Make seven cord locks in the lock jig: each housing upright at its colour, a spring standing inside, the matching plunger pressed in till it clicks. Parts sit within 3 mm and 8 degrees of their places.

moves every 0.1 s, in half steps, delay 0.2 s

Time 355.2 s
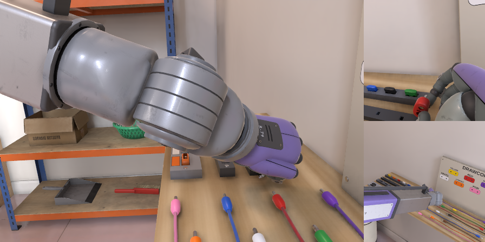C516 R525541350499564577600500501000t517537603i519561604m507534578r492529571l483531564e474503314

R497494501539500498500
R498494499539502498500
R498494499537502499500
R498494499525500500500
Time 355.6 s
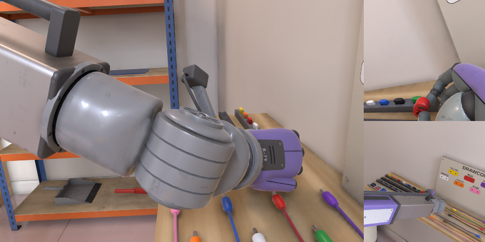C516 R525539350499541591600500501000t517537603i519561604m507534578r492529571l483531564e475512309

hold
hold
hold
R498494499486500502500
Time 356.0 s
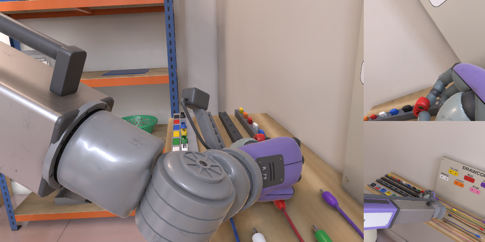C516 R525538350500524597600500500000t517537603i519561604m507534578r492529571l483531564e475518307

R498492499475500500500
R498496499491500500500
R498502499513500500500
R498500499506500501500
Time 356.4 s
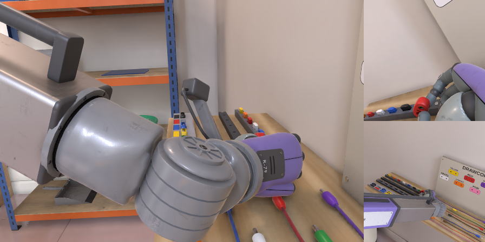C516 R525538350500532595600500500000t517537603i519561604m507534578r492529571l483531564e475514308

R498494499487500500500
R497496501494500499500
R498502499516500499500
R499504497521500499500
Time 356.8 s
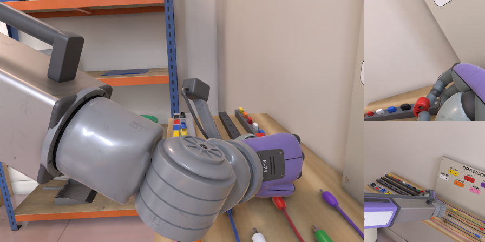C516 R525538350500532595600500500000t517537603i519561604m507534578r492529571l483531564e475515308

hold
hold
R497498501
hold
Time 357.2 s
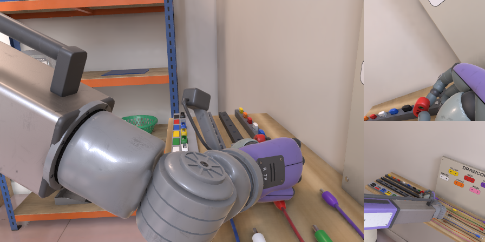C516 R525538350500525597600500500000t517537603i519561604m507534578r492529571l483531564e475518307

hold
R498496499487500500500
R498496499470500500500
R498494499460500499500
R498496499457500500500
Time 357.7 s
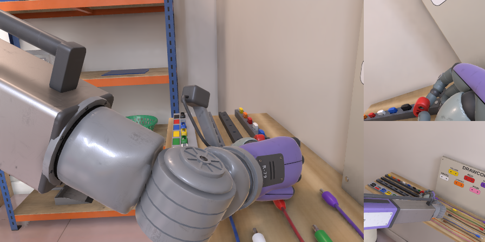C516 R525538350500529596600500500000t517537603i519561604m507534578r492529571l483531564e475518308

R498494499459500501500
R498496499459500501500
R498494499460500499500
R498496499458500498500
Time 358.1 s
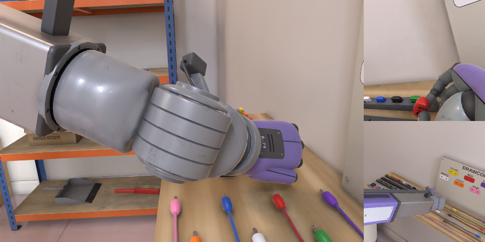C516 R525539350499555584600500500000t517537603i519561604m507534578r492529571l483531564e475506311

R498494499460500499500
R498496499459500501500
R498494499459500501500
R498496499459500501500
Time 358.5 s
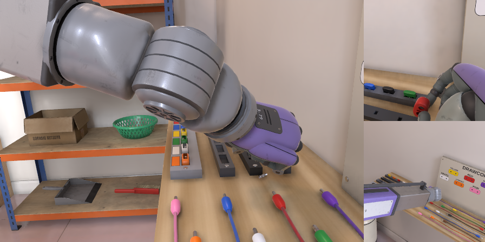C516 R525539349500576565600500500000t517537603i519561604m507534578r492529571l483531564e474497318

R497494501460500499500
R497496501460500499500
R497496501458500498500
R497496505457500500500
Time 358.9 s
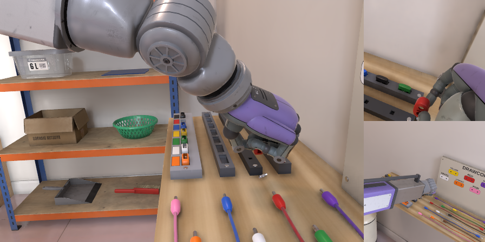C516 R525539348500591542600500500000t517537603i519561604m507534578r492529571l483531564e473489326

R488494528459500501500
R479494554462500500500
R472494571462500500500
R470494575462498500500
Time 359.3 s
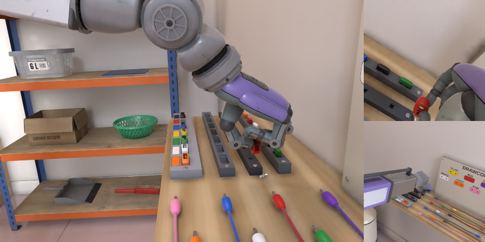C516 R524539351499599516600500500000t517537603i519561604m507534578r492529571l483531564e472484338

R471494573462498500500i501497498m500500499r500500497l501501499
R471494573462500500500t501502500m500499498
R471494573462500500500t501503499i501496498m500499497r500500496l501500498
R471494573462500500500m500499496r500499496l501500498
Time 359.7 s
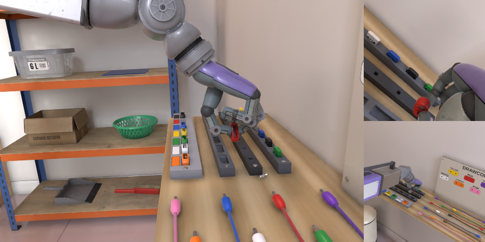C516 R518538365500599490600500501000t517537603i519561604m507534578r492529571l483531563e467482360

R471494573464500499500t500504498m500499496r500499496l501500497
R471494573464500499500m500500496r500500496l501500497
R474498568463500501500m500500497r500500496
R474502563463500501500i500496498m500500497
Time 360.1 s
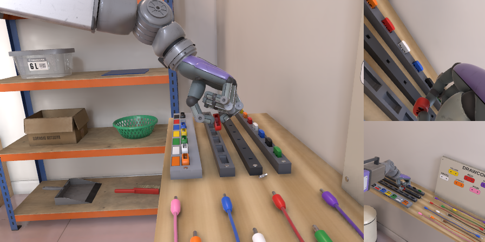C516 R512537379500594465600500500000t517537603i519560603m507532574r492529567l483531559e462483382

R475506561463500501500
R475506561463500501500
R478504560463500501500
R478504560463500501500
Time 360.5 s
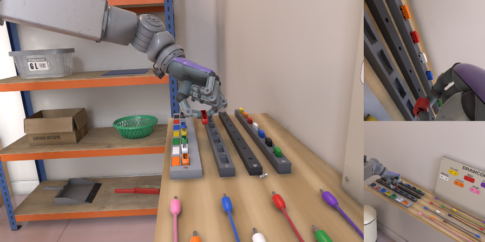C516 R507538390500582443600500500000t517538603i519560603m507532570r492529565l483531557e458487402

R475504561463500501500
R475504561463500501500
R478504560464500499500
R478506560464500499500
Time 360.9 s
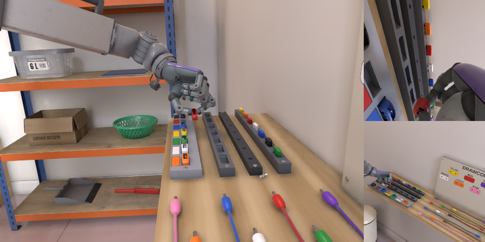C516 R503538402500565424600500500000t517538603i519560603m507532570r492529565l483531557e455494422

R478506560463500501500
R477506558466500500500
R485506537477500501500
R493504514t501504499i501497499r500500498
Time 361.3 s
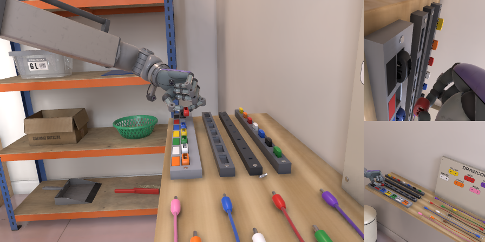C516 R498539414501544410600500501000t517538603i519560603m507532570r492529565l483531557e452503439

hold
Rt501503499i500498499m500500502r499501499l500500501
Rt501502499i500499499m500500504r499501501l501500503
Rm500501506r499501503l501500505
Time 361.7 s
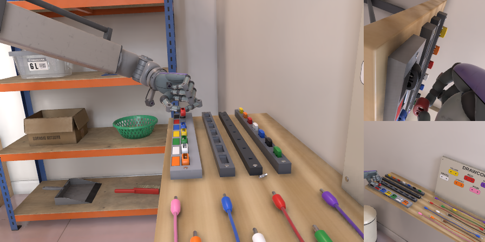C516 R497539417501537407600500501000t517538604i519560604m507532570r492528564l483531557e451508446

Rt500502499r500501503
R498502499m500501504r500500502l501500504
R498508499
R498512499
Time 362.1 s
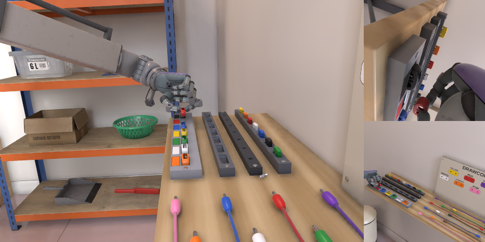C516 R497539417500537407600500501000t518538604i519561604m507533576r492530569l483531561e451508446

R497512501
R497510501
hold
hold
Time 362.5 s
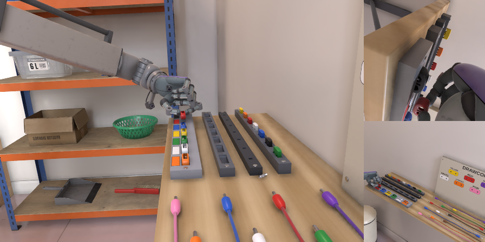C516 R497542417501537407600500501000t517538604i519561604m507533577r492529570l483530562e451510446

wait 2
R499500497
R499504497
R501506498
R500504500
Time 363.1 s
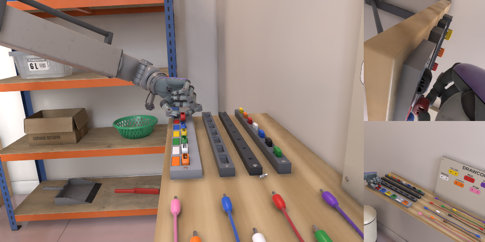C516 R497542418500538407600500501000t517538604i519561604m507533577r492529570l483530562e451510446

R498504499
R498504499
R499504497
R499504497
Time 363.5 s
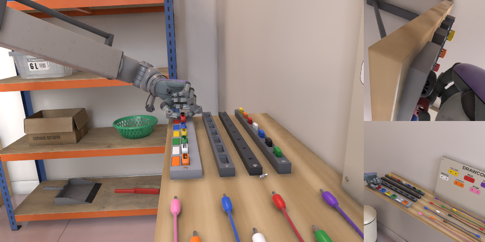C516 R497544418500537407600500501000t517538604i519561604m507533577r492529570l483530562e451512446

hold
hold
hold
Rt500501500i500499500r499500500l500500501
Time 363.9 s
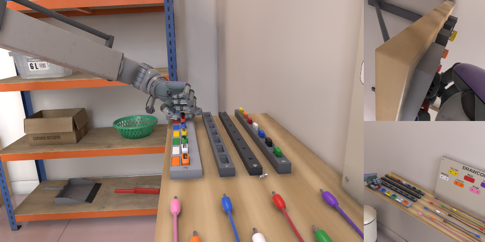C516 R497545417500538407600500501000t517538604i519561604m507533577r492529570l483530562e451513446

Rt499500500i500499500r500500501l501500500
Rt500499500i500501500r501500500l501500500
Rr500500499l501500500
Rt501498500i500501500r500500499
Ri500502500
Rt500497500i499503500
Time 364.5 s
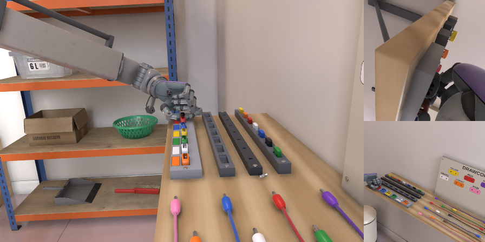C516 R497545417500538407600500501000t517537604i519562604m507533577r493529570l483530562e451513446

Rt500496500m500501503r500500502l500500502
Rt500496500r499501503l500500504
Rt500497500i500500501m499502505r499502505l500500504
Rr499502504
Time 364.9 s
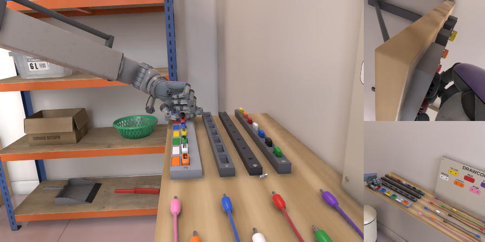C516 R497545417500538407600500501000t517534604i518565604m507534578r492529571l483530562e451513446

Rr500501503l500501503
Rm500501503r500500502
Rr500500502l500501502
Rm500501503l500501502
R500496500l500501502
